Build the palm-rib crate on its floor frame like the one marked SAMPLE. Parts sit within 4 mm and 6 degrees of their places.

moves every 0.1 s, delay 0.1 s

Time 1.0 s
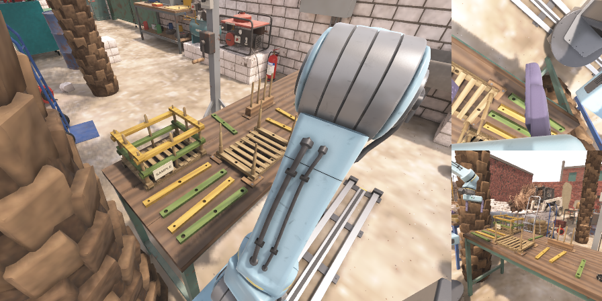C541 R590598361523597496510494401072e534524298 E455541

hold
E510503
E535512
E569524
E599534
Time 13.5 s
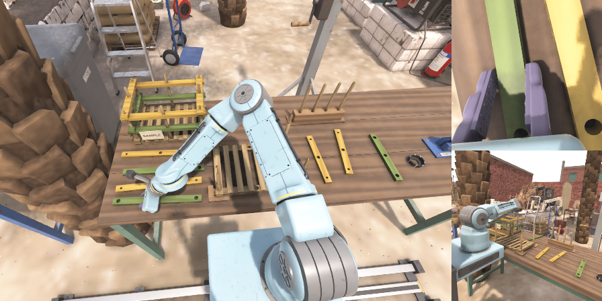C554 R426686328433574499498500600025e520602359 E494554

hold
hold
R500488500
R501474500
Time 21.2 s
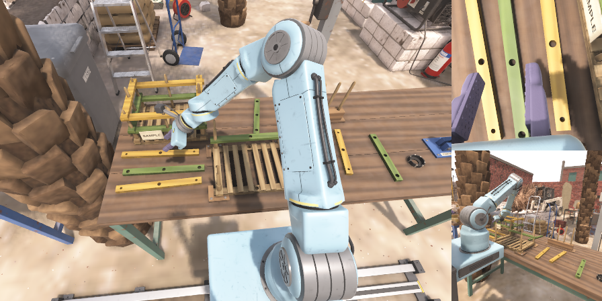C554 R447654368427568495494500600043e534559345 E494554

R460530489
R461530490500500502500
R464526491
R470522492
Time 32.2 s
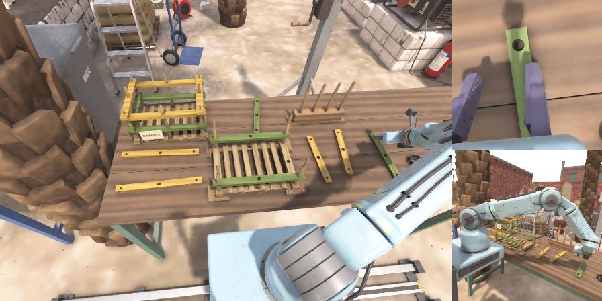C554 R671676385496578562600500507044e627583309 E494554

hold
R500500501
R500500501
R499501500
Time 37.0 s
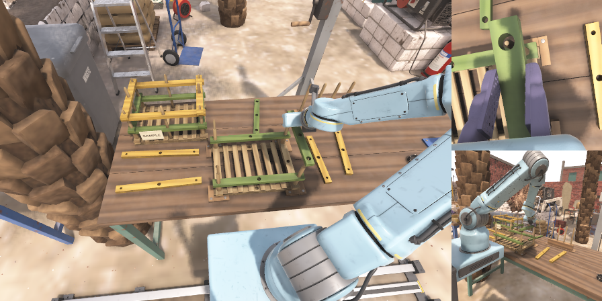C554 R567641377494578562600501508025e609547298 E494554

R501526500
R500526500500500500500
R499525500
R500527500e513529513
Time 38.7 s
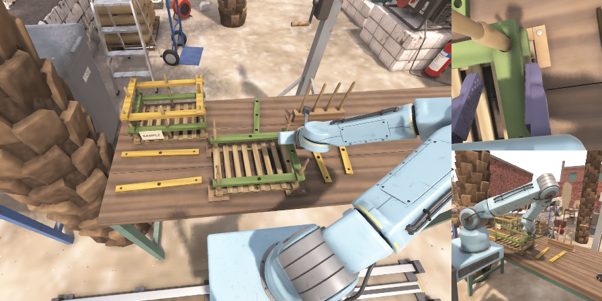C554 R567661377495578563600500508044e620569309 E494554

R500452500
R498448504e469448474
R497450511500501500500e464453479
R492466527500502500500e466471501
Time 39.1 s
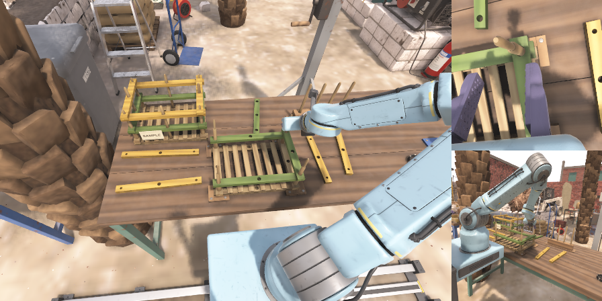C554 R568642378495577563600500508044e611548300 E494554

R487485542500503500500e475494526
R486505550500504500500
R486517548500504500500
R486525547501504500500
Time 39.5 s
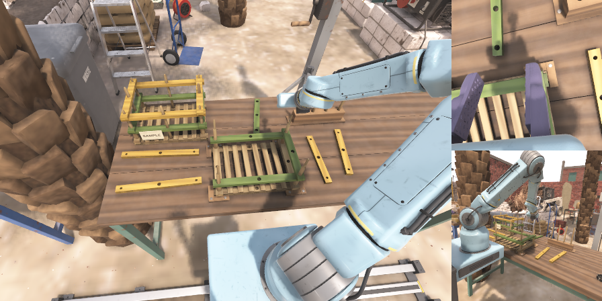C554 R563634394498577563600500503044e599544307 E494554

R487528545501504500500e493536545
R488532542501504500500e492538542
R489536541500503499500e490541541
R489538539500503499500
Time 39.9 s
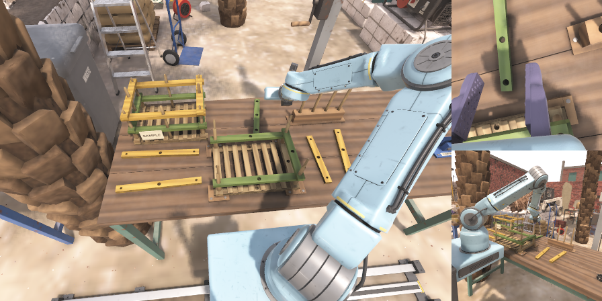C554 R558645414501577564600501498044e595558327 E494554

R489539538501503500500
R489539539501503500500
R489538538501503500500e481543530
R490534533501503499500e482541525
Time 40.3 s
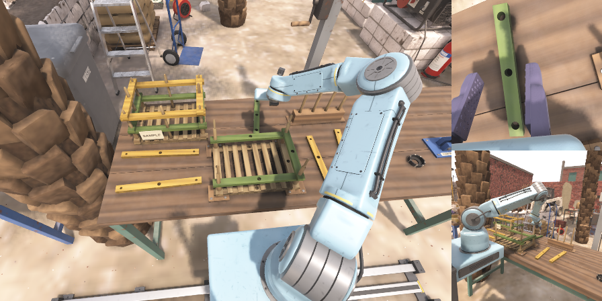C554 R553661431504577564600500493044e588575343 E494554

R492530528500502499500
R494522521500502500500
R496516514
R499509507
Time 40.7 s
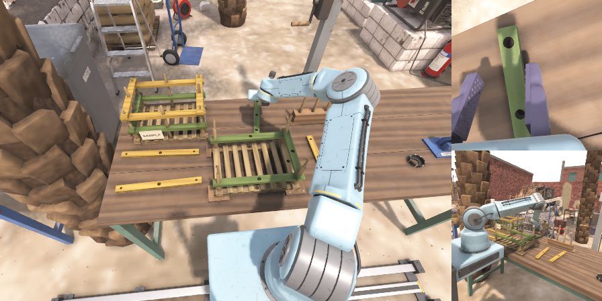C554 R550673443507577564599499490044e581590352 E494554

hold
hold
hold
R499508500
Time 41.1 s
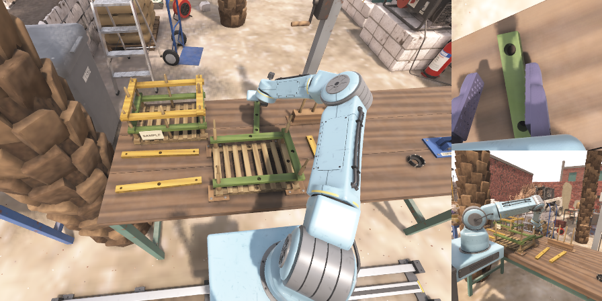C554 R549676445507577564599499489044e579592353 E494554

R498516500
R497520500
R497519500
R497516500
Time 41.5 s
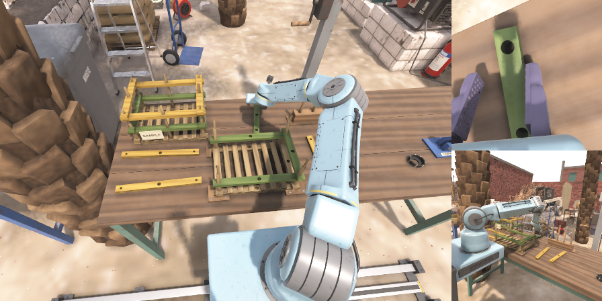C554 R548680445507577564599500489044e579596354 E494554

R497511500500500500473e500511502
R498506500
R499501500
R499500500
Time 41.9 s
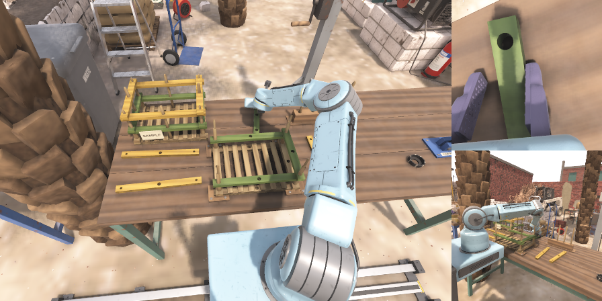C554 R547686445507577564599499489036e578601355 E494554

hold
hold
hold
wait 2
R500487499
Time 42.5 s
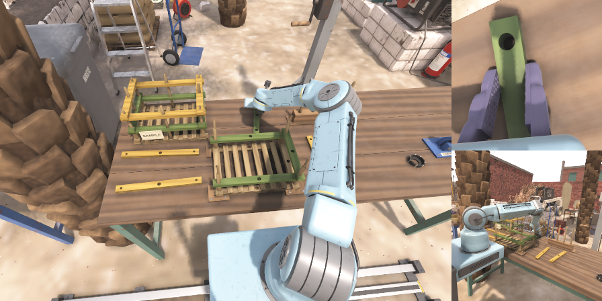C554 R547686445507577564599499489025e578601355 E494554

R499473498
R495460492
R490455485500499500500e503461489
R485452478500498500500e504459486
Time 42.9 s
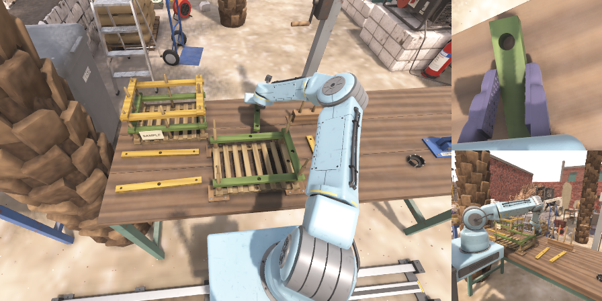C554 R547679445507577564599500489025e578592354 E494554

R482455473499498500500e502459484
R478464467499498500500
R475471461500497500500
R473475458500497500500
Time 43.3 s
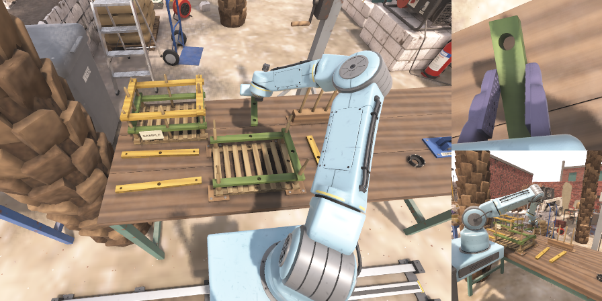C554 R538657433505577564600500492025e579574347 E494554

R472477457499497500500e495470485
R471478457499497500500e494473485
R472479457500497500500e491473485
R471479456500497500500e488473484
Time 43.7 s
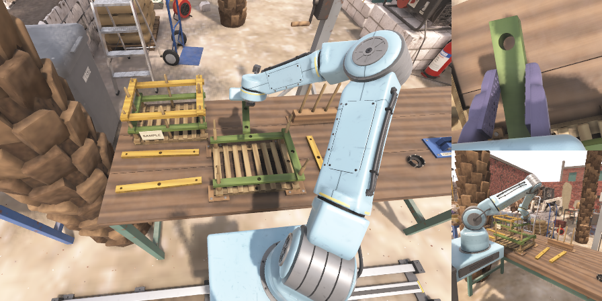C554 R526647414502577564600500497025e576560340 E494554

R470478456500497500500e487473483
R471478457499497500500e486475483
R472479457499497500500
R472480456500497500500
